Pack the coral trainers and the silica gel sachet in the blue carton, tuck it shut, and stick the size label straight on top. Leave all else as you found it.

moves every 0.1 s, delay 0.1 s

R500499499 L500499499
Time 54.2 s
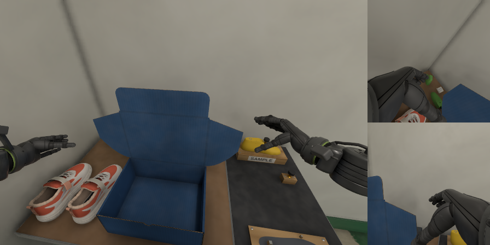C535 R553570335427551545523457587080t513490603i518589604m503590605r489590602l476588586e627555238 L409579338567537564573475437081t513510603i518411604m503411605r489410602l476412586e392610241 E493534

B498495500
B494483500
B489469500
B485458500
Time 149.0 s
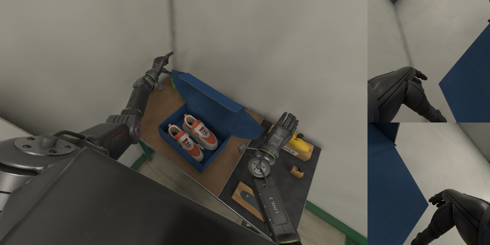C558 R589624325557541571525409532080t512490603i517587605m503590605r489590602l476588586e570623212 L482625418562541567491589454061t513511603i513411604m505463562r492466555l482467550e451606309 E525557

hold
hold
hold
hold
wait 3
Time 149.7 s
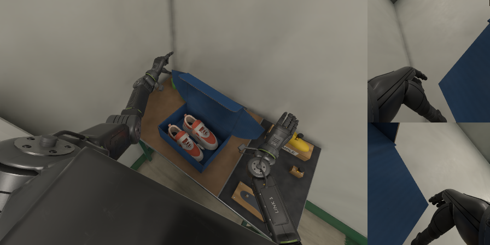C558 R589624325557541571525409532080t512490603i517587605m503590605r489590602l476588586e570623211 L482625418562541567491589454061t513511603i513411604m505463562r492466555l482467550e451606309 E525557

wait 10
R491499497500502500500 L506498496500502500500
R483498496501504500500 L512497494501504500500
R479498497 L514497491
R482498500 L510498488
R485500500500501500500 L505499485500501500500
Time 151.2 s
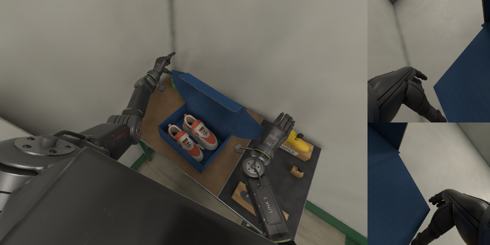C558 R584624325560540569526408530080t512490603i517587605m503590605r489590602l476588586e565625212 L486624416564540565490589455061t513511603i513411604m505463562r492466555l482467550e452608307 E525557

R485500498 L501499483
R484500494 L496499482
R482500491t504499500 L493500480
R478500488t507499501 L490500476t506501500
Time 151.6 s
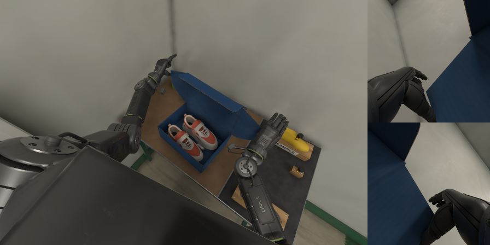C558 R578624324560540569526409531080t507490603i517587605m503590605r489590602l476588586e562625211 L485624411565541564489589455060t508510603i513411604m505463562r492466555l482467550e449613301 E525557

R474500486t508499501e494501493 L489500472t507502500
R470501485t509499501e497500495 L489501468t508502500
R467501487e494501497 L490501465
R464501491t506499500 L494501462
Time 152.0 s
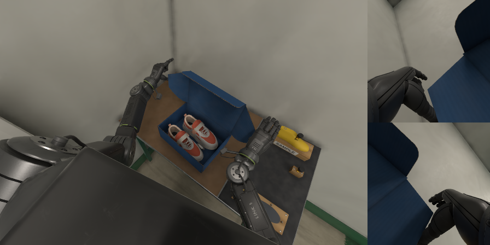C558 R569624319560540569526409531080t513489603i517587605m503590605r489590602l476588586e560625209 L482624402565541564489589455061t513510603i513411604m505463562r492466555l482467550e444619290 E525557

R462501496500500501500t504500500 L499501461t503502499
R465501501500499503500 L503500464500500499500e491510466
R471502505500499507500t501500500 L507500469499501499500
R482503506500498513500 L507500477497501498500t502501500
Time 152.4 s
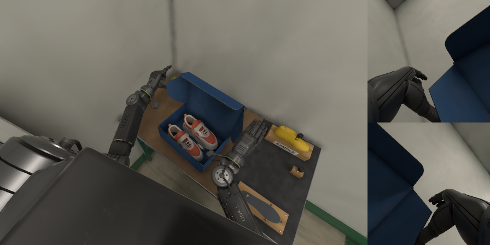C558 R558625318559541569527409531080t516489603i517587605m503590605r489590602l476588586e555626210 L481625390564541565489589455061t515511603i513411604m505463562r492466555l482467550e442622280 E525557

R491504506499497518500t499500500 L507501485496501497500t501501500
R496504506499496522500t499501500e500500503 L506500489496501497500t501500500
R499503506498496523500t499501500e507500505 L506499491496502497500t498499500
R500503506498496523500t499500500e515500508 L506499493497502498500
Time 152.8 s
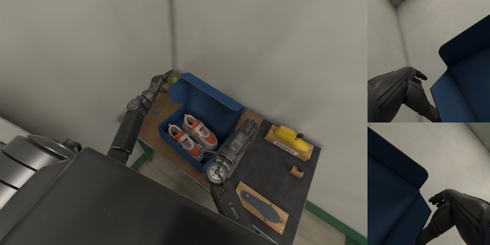C558 R553627321548552570543416533080t515489603i517587605m503590605r489590602l476588586e551626211 L484625384566542562491587451063t516512603i513411604m505463562r492466555l482467550e440623274 E525557

R502503505498496523500t499500500e514500506 L506498494497501498500t499499500
R502502505499496523500e510499504 L505497495
R503502505499496523500e512499505 L505497496498501499500t502499500
R503502506499496522500e517498507 L506497496498501499500
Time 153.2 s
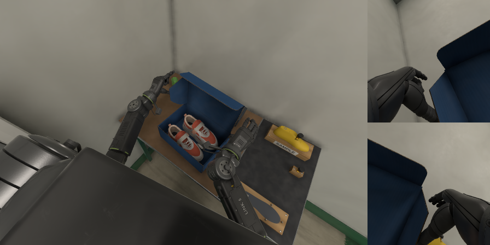C558 R553628323528565571563432537080t512490603i517587605m503590605r489590602l476588586e555626214 L485625382568543560492585448061t513511603i513411604m505463562r492466555l482467550e438623273 E525557

R504502506499496522500t501499499e518498507 L506497496498501498500t501500500
R503503506498495522500e522496508 L506497496498501498500
R504503506498495523500t502500500e521496507 L505497495497501498500t501500499
R503503505498496523500e518496506 L505497495t502500499
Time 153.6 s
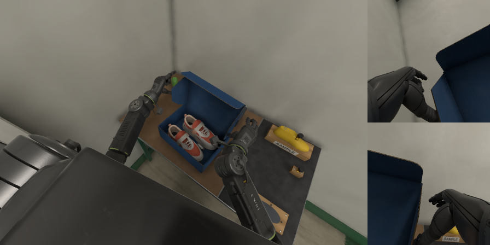C558 R553630326503571570578454543080t511490603i517587605m503590605r489590602l476588586e563625216 L488624381570543557493584446061t513510603i513411604m505463562r492466555l482467550e436623273 E525557

R503503505498496523500t503501501 L505497495497500499500
R503503506499496523500t503502501 L505496496498501499500t503500500
R504503506499496522500t503503500 L505496496498501498500
R504503506499496522500 L505497496498501498500
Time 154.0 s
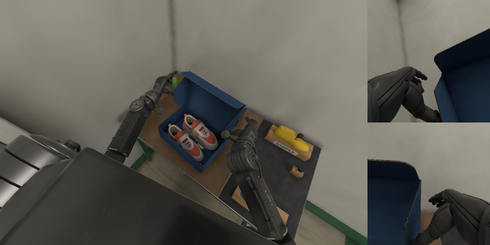C558 R553631328483571569585475547080t513491603i517587605m503590605r489590602l476588586e566624217 L489624380570544556494582444061t513510602i513411604m505463562r492466555l482467550e435623273 E525557

R502503507498496521500 L505497496t501500500
R495502511499497516500t502501500 L505498496498500499500t498500499
R486501514e495500517 L504498495t502500499
R479501513501500502500e493500517 L501501494t502500499
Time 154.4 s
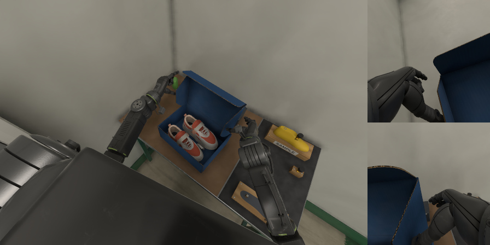C558 R552633332461564566586499551080t514493603i517587605m503590605r489590602l476588586e568624221 L491623379572544554495581442060t512510602i513411604m505463562r492466555l482467550e433622273 E525557

R476503508502500498500t501500500e495500513 L497504492t502500500
R476506496504500496500e493502499 L492509488t499499501
R477509486506500494500i501501500e488504486 L489513484t503498501
R478513479508500493500e484505477 L486518482t503497501
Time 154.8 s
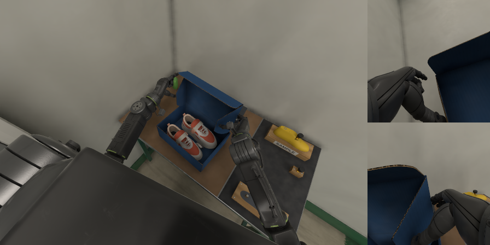C558 R545633334462564567586496551080t514494603i517589604m503590605r489590602l476588586e567624223 L490624377572544554495581441060t513510602i513411604m505463562r492466555l482467550e434623270 E525557

R479516478509500492500t500501500e482505474 L485522482t502498501
R480519479510500492500e481505473 L485526483t503499500
R481521480510500491500e480504475 L485528483t502500500
R482524481510500491500i499496501e480502477 L486530485t500499500
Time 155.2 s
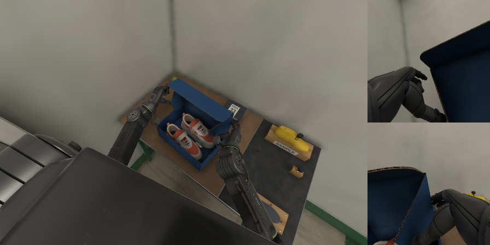C558 R539638328468559574585483550080t514494603i518592603m503590605r489590602l476588586e561625215 L485632371572544554495581441057t514507603i513411604m505463562r492466555l482467550e436624264 E525557

R483526482510500491500i499495502e482501481 L486532488t502500500
R485528484510500491500 L487533491t501500500
R487528487509500491500i499494502 L488533494t501500500
R491520491506499494500 L492523496t497500500
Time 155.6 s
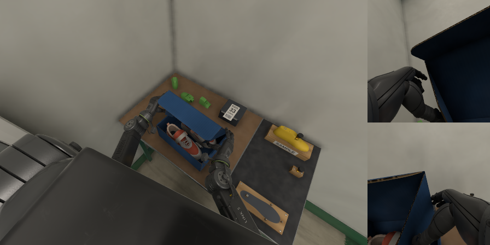C558 R533647323475553581582468547080t513494603i518593603m503590605r489590602l476588586e555626208 L480643367572544554495581441057t515507603i513411604m505463562r492466555l482467550e440625260 E525557

Ri499493502 Lt499500500
Ri499494502 L499503499t502500500
R500502499500500500500i499494502m500499500
hold
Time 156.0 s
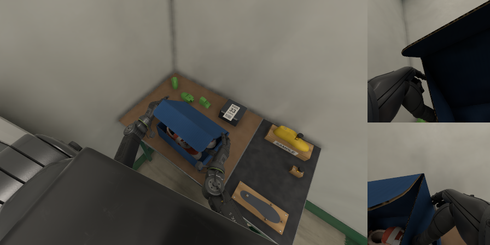C558 R531651320477550584580461545080t513494603i518590604m503590605r489590602l476588586e554626207 L478649366572544554495581441058t514508603i513411604m505463562r492466555l482467550e442626261 E525557

R500501500 Lt501499500
Ri499494502 Lt500499500
Lt502499500
Ri499494502
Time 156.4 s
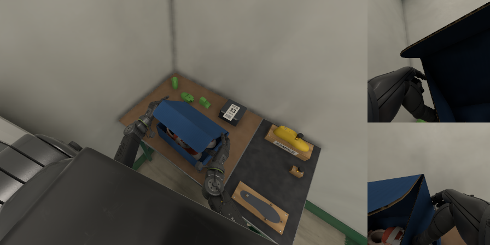C558 R531651320477550584580461545080t513494603i518590604m503589605r489590602l476588586e554626207 L478649366572544554495581441058t514507602i513411604m505463562r492466555l482467550e442626261 E525557

hold
Lt501500500
hold
Lt498499500
Rm501500500 Lt501499500
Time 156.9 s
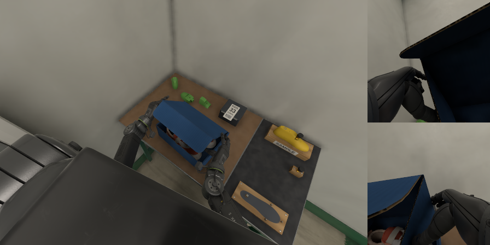C558 R531651320477550584580461545080t513494603i518589604m503589605r489590602l476588586e554626207 L478649366572544554495581441058t515507602i513411604m505463562r492466555l482467550e442625261 E525557

hold
hold
Lt501500500
Rm500501500 Lt503500500
